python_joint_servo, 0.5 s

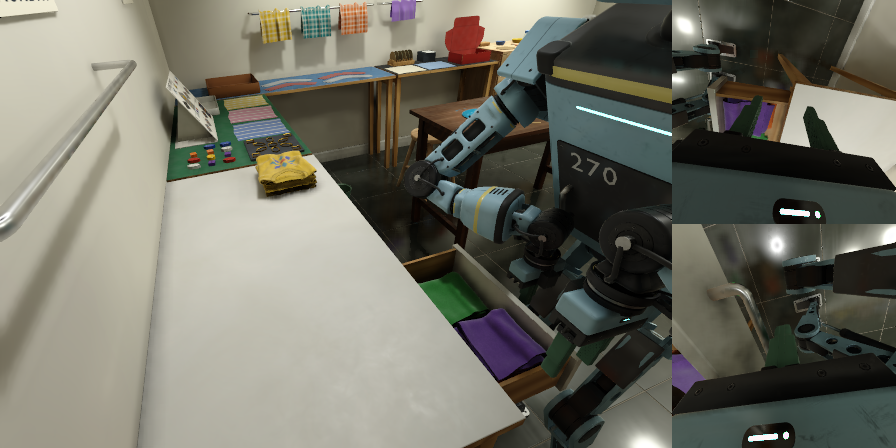R joints 65 23 -112 131 30 -94 26, 138 -70 703, 0 0 -100, -100 -1 0, 0. L joints 94 48 -81 140 69 -96 0, 345 172 899, 13 0 -99, 99 0 13, 59. Torso joints 427. Base. Camera 730 351 1349, -24 -79 -56, -95 32 -5
right.servo_j([1.143, 0.393, -1.951, 2.291, 0.530, -1.646, 0.446])
right.gripper.move(0.000)
left.servo_j([1.643, 0.831, -1.418, 2.437, 1.199, -1.679, -0.005])
left.gripper.move(0.059)
torso.move(0.427)
base.move(0.000, 0.000, 0.000)

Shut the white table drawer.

right.servo_j([1.135, 0.396, -1.959, 2.266, 0.516, -1.621, 0.435])
left.servo_j([1.653, 0.833, -1.410, 2.422, 1.211, -1.682, -0.023])
left.gripper.move(0.064)
